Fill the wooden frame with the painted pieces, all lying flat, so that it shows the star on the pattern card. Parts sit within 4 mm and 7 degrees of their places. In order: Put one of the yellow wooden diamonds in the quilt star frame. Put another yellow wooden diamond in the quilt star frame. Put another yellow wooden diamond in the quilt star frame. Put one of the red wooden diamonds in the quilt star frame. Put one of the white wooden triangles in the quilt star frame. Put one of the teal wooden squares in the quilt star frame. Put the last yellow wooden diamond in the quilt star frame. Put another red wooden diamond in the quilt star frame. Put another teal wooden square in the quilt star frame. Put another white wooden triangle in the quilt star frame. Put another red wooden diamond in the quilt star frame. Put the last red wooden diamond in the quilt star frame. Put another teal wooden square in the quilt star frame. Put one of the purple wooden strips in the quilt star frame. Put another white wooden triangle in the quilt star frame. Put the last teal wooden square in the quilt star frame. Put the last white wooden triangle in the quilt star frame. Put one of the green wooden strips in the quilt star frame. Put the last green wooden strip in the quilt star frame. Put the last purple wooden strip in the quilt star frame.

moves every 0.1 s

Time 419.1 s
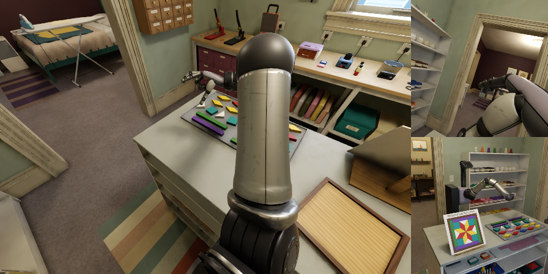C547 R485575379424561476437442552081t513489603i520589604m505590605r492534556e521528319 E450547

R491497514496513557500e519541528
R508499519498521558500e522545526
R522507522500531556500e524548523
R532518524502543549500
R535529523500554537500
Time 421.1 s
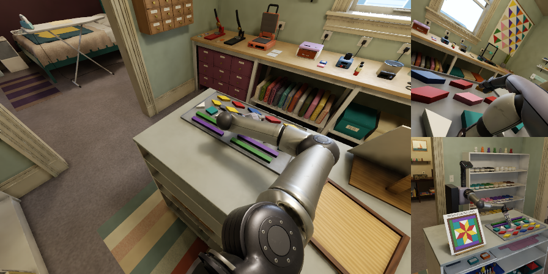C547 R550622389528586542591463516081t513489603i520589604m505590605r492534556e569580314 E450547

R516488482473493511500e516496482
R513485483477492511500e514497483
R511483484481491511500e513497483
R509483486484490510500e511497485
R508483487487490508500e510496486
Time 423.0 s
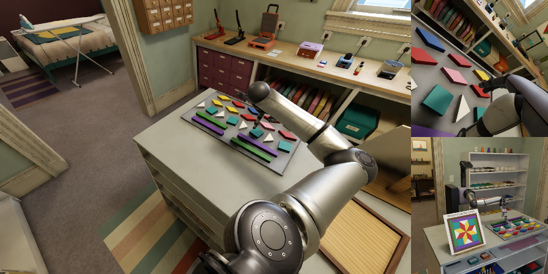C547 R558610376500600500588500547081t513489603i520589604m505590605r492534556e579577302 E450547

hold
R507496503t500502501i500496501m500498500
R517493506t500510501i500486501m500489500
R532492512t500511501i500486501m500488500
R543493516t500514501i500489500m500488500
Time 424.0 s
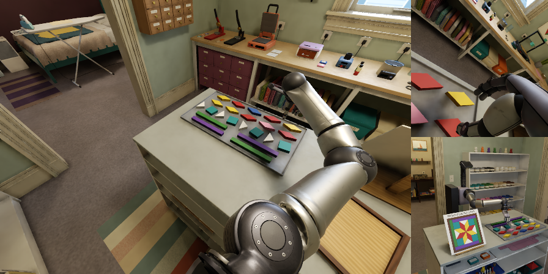C547 R591609390499600500588501548049t513508605i520569605m505571605r492534556e578577302 E450547

R547524518t500501500i500499500m500499500r499500500
R532527512t500506499i500496500m500496499r500500499
R519525507t500499500i501500500m500499500r500500501
R508517503i500501500
hold
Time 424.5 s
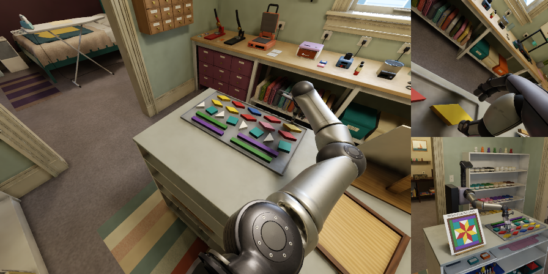C547 R603619394500600500588500548045t513511605i520568605m505568605r492534556e576578306 E450547

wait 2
Rr500500499
hold
R499501499
R498504499
R498506498
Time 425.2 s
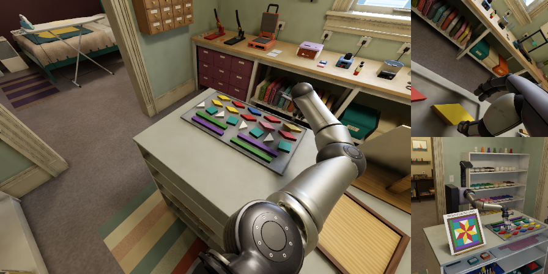C547 R603621394500600500588500548045t513510605i520568605m505568605r492534555e576578306 E450547

R498506499
R499506499
R499506499
R499506498
R499506498
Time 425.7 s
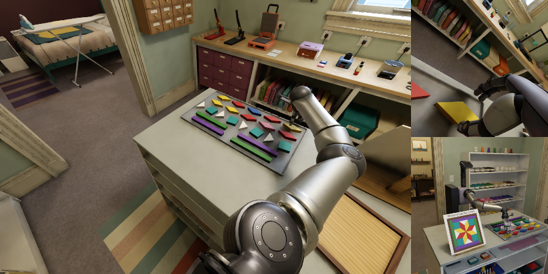C547 R603624394500600500588500548045t513510605i520568605m505568605r492534555e576578306 E450547

R499507499
R499506499
R499506499
R499506499
R499506499
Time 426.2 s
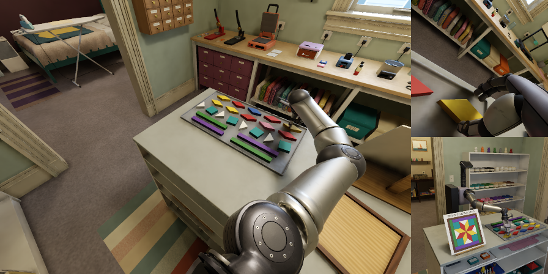C547 R603627394500600500588500548045t513510605i520568605m505568605r492534555e576579305 E450547

R499506499
R499506499
R499506499
R499506499
R499506500
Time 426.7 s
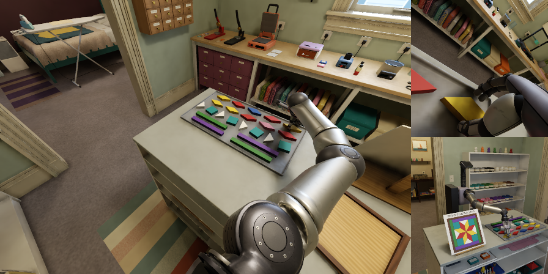C547 R603630393500600500588500548045t513510605i520568605m505568605r492534555e576579305 E450547

R499506500
R499506500
R498506499
R498506499
R498505499
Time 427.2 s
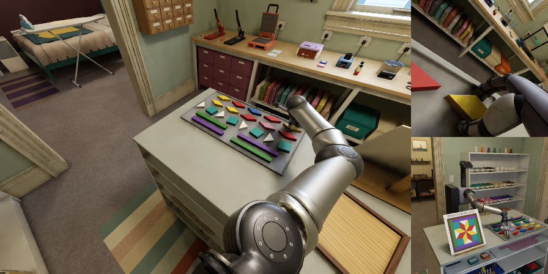C547 R603633393500600500588500548045t513510605i520568605m505568605r492534555e576580306 E450547

R499505500
R499505500
R499499499
hold
hold
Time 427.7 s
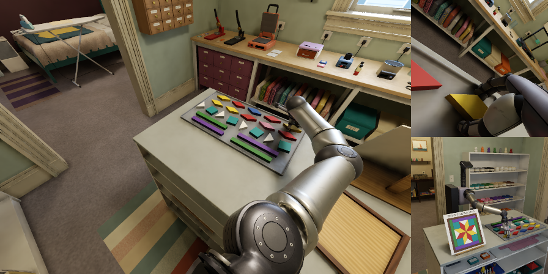C547 R603633393500600500588500548046t513510605i520568605m505568605r492534555e576580306 E450547

Rm500501500
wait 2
R499497500499500500500
R500496500t500504500i500496500m500496500
Rt500505500i500495500m500495500
Ri500495500m500495500
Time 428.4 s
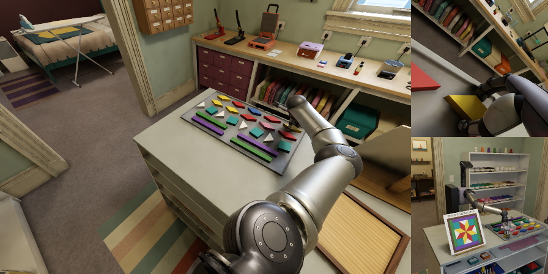C547 R603633393500600500588500548041t513513605i520566605m505566605r492534555e576580306 E450547

Rt500504500i500495500m500495500
Rt500505500i500495500m500495500
Ri500495500m500495500
Rt500500499i500497500m500495500
Rt500505499m500498499
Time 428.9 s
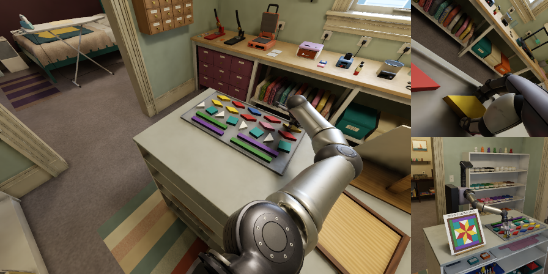C547 R603633393500600500588500548032t513515605i520560606m505559606r492534555e576580306 E450547

Rt501512498i500496499m500497499r500500498
Rt501517497i500495499m500496498
R499497500i499494498m500494498r500500497
R499488500t501515497i499492498m499492498
R497478498r500500498
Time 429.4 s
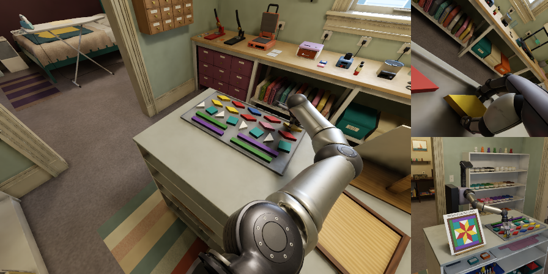C547 R603631394500600500588500548030t513518605i520560605m505560605r492534552e576580306 E450547

R487471489500503500500r500500498
R476470477500508500500
R462476464500513499500r500500498
R452484454500517499500
R446492448499519499500r500501498
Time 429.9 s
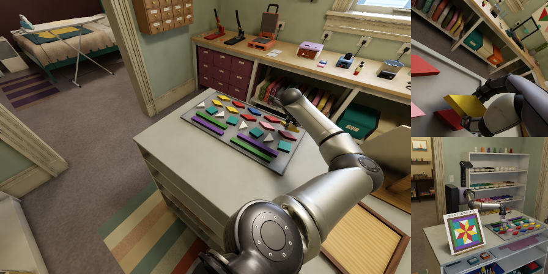C547 R592621384500600500593500537030t513517605i520560605m505560605r492534550e580579299 E450547

R444496446499520500500
R443498446499520500500e505499489
R442499446499520501500e504489493
R442500446499520501500r500501499e502479499
R444500446499520500500
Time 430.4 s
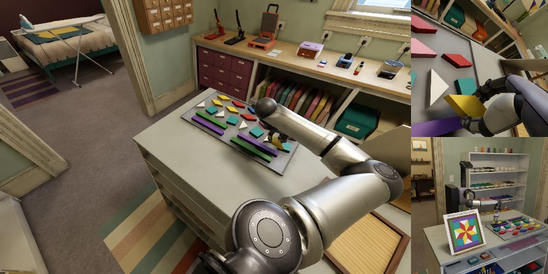C547 R566620358500600500600500506030t513517605i520560605m505560605r492535548e583576293 E450547

R447501450499519500500
R453503455499517500500e494470511
R462505464499514500500e493468512
R471506472499510500500e493477511
R482504483499506501500e495490507
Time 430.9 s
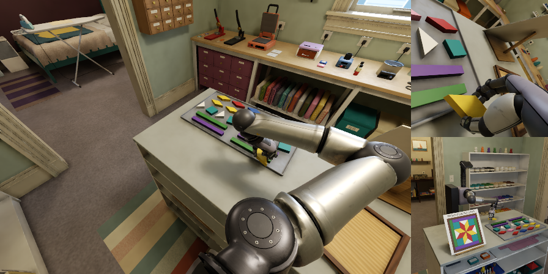C547 R550622343501600500599499486030t513517605i520560605m505560605r492536547e581566297 E450547

R491502492499503501500
hold
hold
hold
B497500500
B489500500
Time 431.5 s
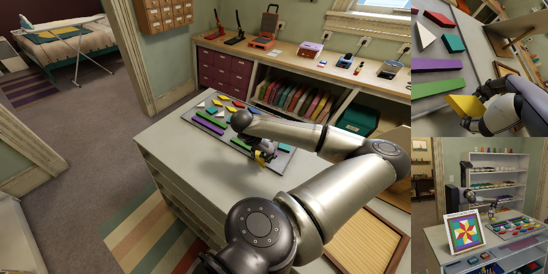C547 R548622341500600499599500483030t513517605i520560605m505560605r492536547e581565297 E450547

B477500500
R502499497500500500500 B464500501
B453500501
B444501501
B438501501
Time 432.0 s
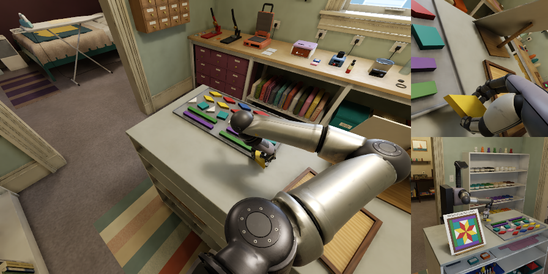C547 R549622340500600499599500483030t513517605i520560605m505560605r492536547e581565297 E450547

B434501501
B433500501
B434500501
B438500501
B444501501
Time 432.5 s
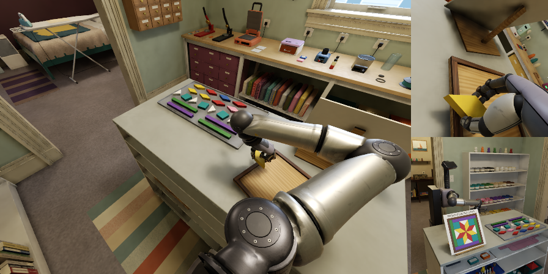C547 R548622341500600499599500483030t513517605i520560605m505560605r492536547e583565296 E450547

Rt500515496m501493497r500501499 B453501501
B463500501
B475500500
B487500500
hold
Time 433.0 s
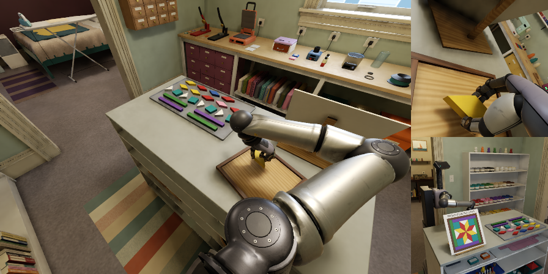C547 R548622341500600499599500483030t512518604i520560605m506560605r492537547e579565299 E450547

hold
hold
hold
hold
hold
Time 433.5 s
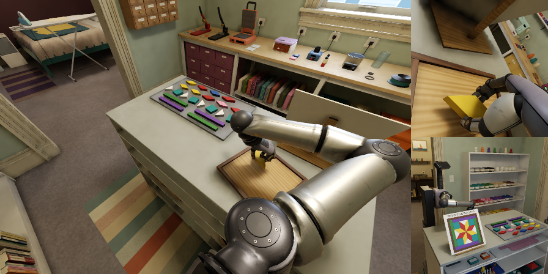C547 R548622341500600499599500483030t512518604i520560605m506560605r492537546e581565298 E450547

hold
R497503501500501500500t502515497
R496506501500502500500e496496506
R496509502e495496508
R496510502500502500500e495493507
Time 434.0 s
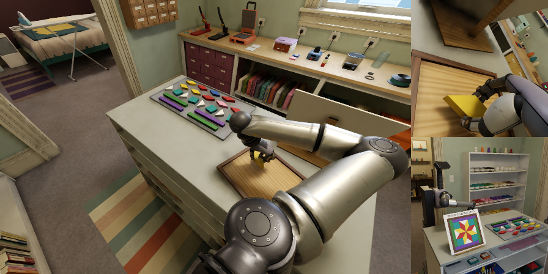C547 R548624341500600499598500482030t513517604i520560605m506560605r492537546e580564299 E450547

R497512501e496495506
R498514499e496495505
R499513499e497495504
R499511499e497495504
R499507500
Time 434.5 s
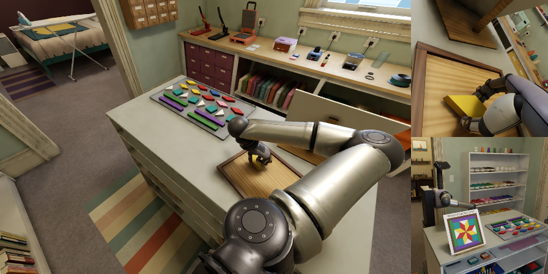C547 R547630341500600499598500480030t513517604i520560605m506560605r492537546e578562301 E450547

R499504500t501511498i499494499m499494499
Rt500504500i500498500m500498500
Rt500499500i500501500m500501500
R499500499t500498500i500502500m500502500
Ri500502500
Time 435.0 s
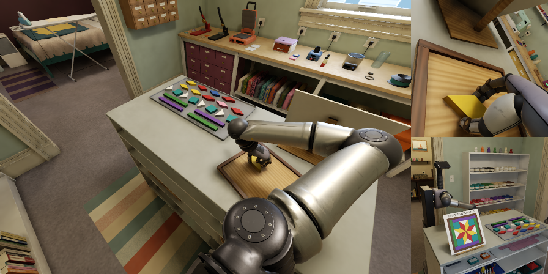C547 R547631341500600499598500480034t513515605i520561605m506561605r492537546e578562302 E450547

Rm500501500
hold
R499499500
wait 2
R499496500t500496500i500504500m500504500r500499503
R499492500t500497500r500499504
R500485500500499500500t500496500i500505500m500505500r500499504e501491495
R503478503501496500500r500499505e501485492
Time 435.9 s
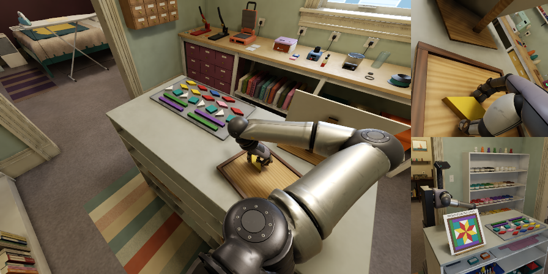C547 R547629341500600499598500481042t513512605i520566605m506566605r492535550e578561301 E450547

R512476515501486500500m499502500r500499504e500475488
R521477528501474500500i500501500r500499504e501476484
R530484541500464500500i500501500e503479481
R535490547500458499500e507491479
R536496547500458499500
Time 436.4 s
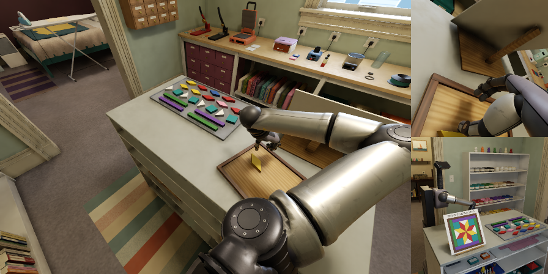C547 R555621352499600500599501512045t513511605i520568605m505568605r492534555e579553295 E450547

R533500542501461499500
R527503534501468500500
R519505525501476500500
R511504515501486500500
hold
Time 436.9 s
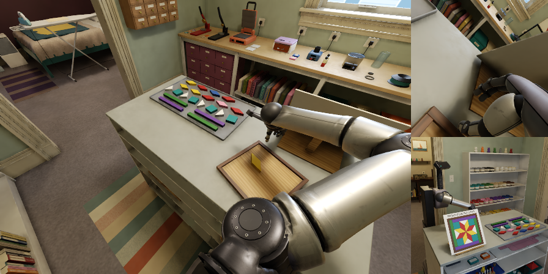C547 R567622368500600499582500557045t513511605i520568605m505568605r492534555e581553290 E450547

hold
hold
hold
B502500500
B506500500
B513500500
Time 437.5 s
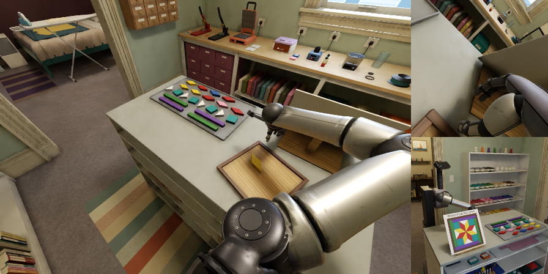C547 R568622369500600500580500560045t513511605i520568605m505568605r492534555e581553290 E450547

B521500500
B529500500
B535500501
B541500501
B547500501
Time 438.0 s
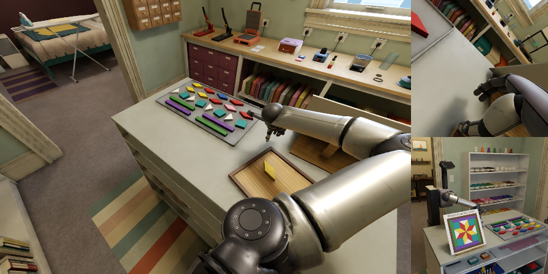C547 R567622369500600500580500560045t513511605i520568605m505568605r492534555e579553292 E450547

B553500500
B558500500
B563500501
B566500501
B569500501
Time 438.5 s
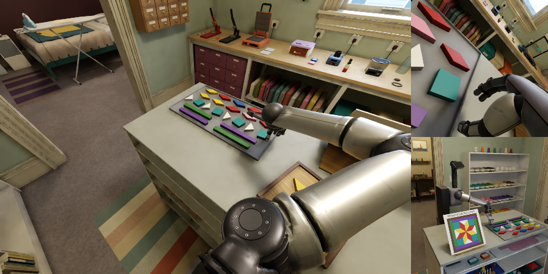C547 R568622369500600500580500560045t513511605i520568605m505568605r492534555e581553290 E450547

B572500501
B575500501
B576500501
B576500501
B575500501
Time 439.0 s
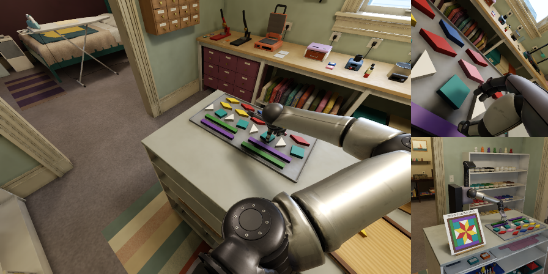C547 R568622368500600500580500560045t513511605i520568605m505568605r492534555e581553290 E450547

B574500501
B572500501
B570500500
B567500500
B563500501
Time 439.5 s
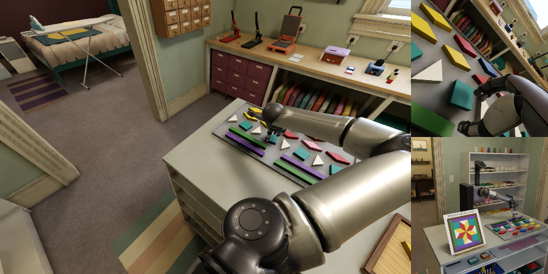C547 R568622368500600500580500560045t513511605i520568605m505568605r492534555e582553289 E450547

B559500501
B554500501
B549500500
B542500500
B536500500
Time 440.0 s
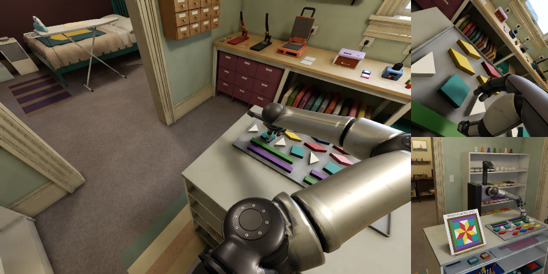C547 R568622368500600500580500560045t513511605i520568605m505568605r492534555e582553289 E450547

B529500501
B523500501
B515500500
B508500500
hold
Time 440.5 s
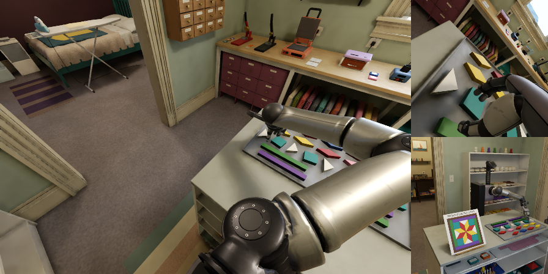C547 R568622368500600500580500560045t513511605i520568605m505568605r492534555e582553289 E450547

hold
hold
hold
hold
R505496507
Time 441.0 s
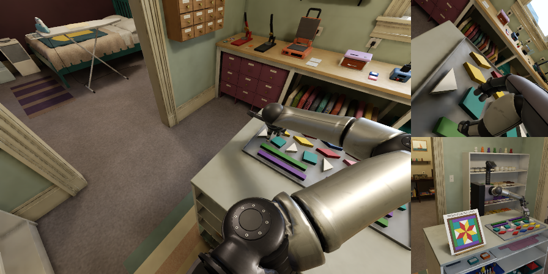C547 R568622368500600500580500560045t513511605i520568605m505568605r492534555e581553290 E450547

R514493515
R525492527
R535493536
R543495546
R548498551
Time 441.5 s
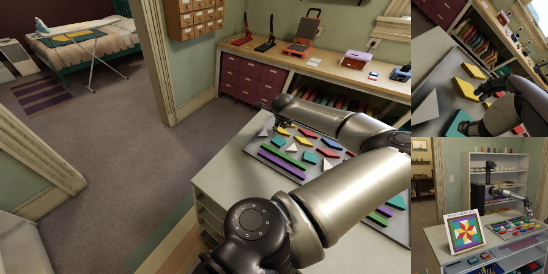C547 R579620380500600500580501560045t513511605i520568605m505568605r492534555e580556295 E450547

R547501550
R544504545
R534506535501501499500
R525507526
R514505515
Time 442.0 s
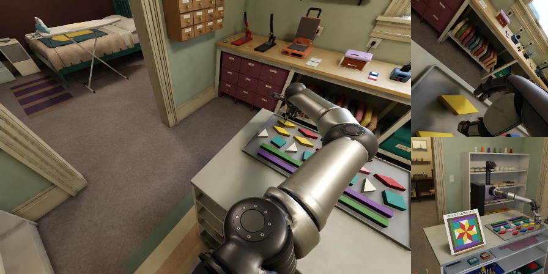C547 R596622399499600500581501559045t513511605i520568605m505568605r492534555e573566309 E450547

hold
hold
R499499499
hold
R499500499
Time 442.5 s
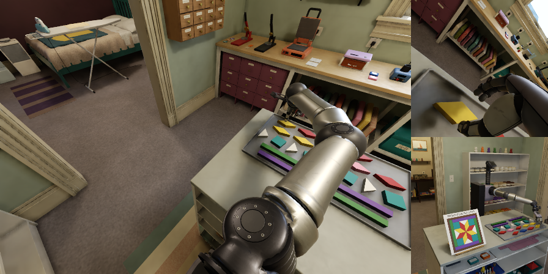C547 R598623401500600500581500559045t513511605i520568605m505568605r492534555e572567311 E450547

R499506499
R499512498
R499519499499500500500
R499521499t500503500i500497500m500497500
R499518499t500505500i500498500m500498500
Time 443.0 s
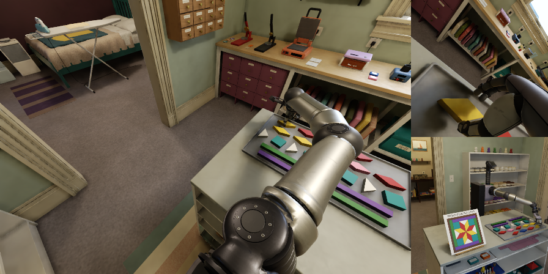C547 R598628400500600499581500559045t513511605i520568605m505568605r492534555e571568312 E450547

R499514499t500503500i500497500m500497500
R499507499t500505500i500495500m500495500
Rt500504500i500495500
R499500499t500504500i500495500m500495500
Rt500504500i500495500m500495500
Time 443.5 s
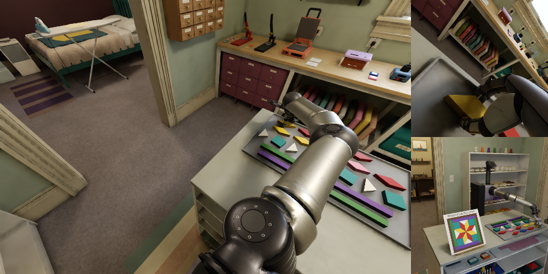C547 R598632400500600499581500559033t513516605i520562605m505561605r492534555e570569313 E450547

Rt500501500i500499500m500499500
Rt500506499i500498499m500498499
Rt501512497i499495499m500496498r500500497
R499497499t501515497i499493499m500494498
R499488499t501514497i499493499e500495499
R500477498500501500500t501514497i499492498m500492498r500500498
R503471490500511500500r500500498
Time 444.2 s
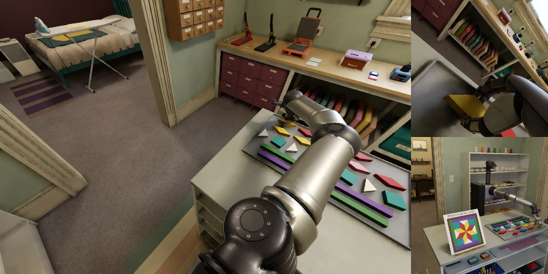C547 R598630400500600499581500559030t513518604i520561605m505561605r492534552e571568312 E450547

R506472481500523500500r500500498
R511479470500536499500
R514486463500544499500m500493498r500500498
R516492458500548499500
R518495454500550500500e500495499
